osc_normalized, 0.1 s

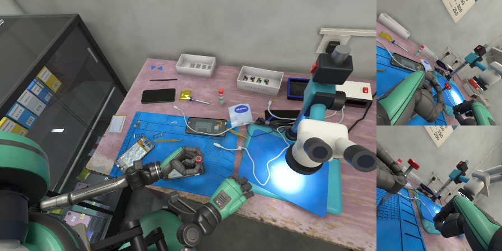R 494 46 50, 61 10 -79, 76 24 61, 0, tips 13 40 123, 22 48 125, 4 50 125, -12 51 122, -28 53 109. L 428 147 81, 69 -72 -13, -72 -69 0, 0, tips 20 -38 106, 19 -54 107, 7 -45 63, -10 -43 56, -22 -41 51. Camera 362 -77 694, 13 52 -84, 88 -45 -15

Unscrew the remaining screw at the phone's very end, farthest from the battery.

[0.000, 0.000, 0.000, 0.000, 0.000, 0.000, 1.00, 0.000, 0.000, 0.000, 0.000, 0.000, 0.000, 0.000, 0.000, 0.000, 0.000, 0.000, 0.000, 0.000, 0.000, 0.000, 0.004, 0.003, 0.000, 0.000, 0.000, 0.044, 1.00, 0.000, 0.000, 0.000, 0.000, 0.000, 0.000, 0.000, 0.000, 0.000, 0.000, 0.000, 0.000, 0.000, 0.000, 0.000]
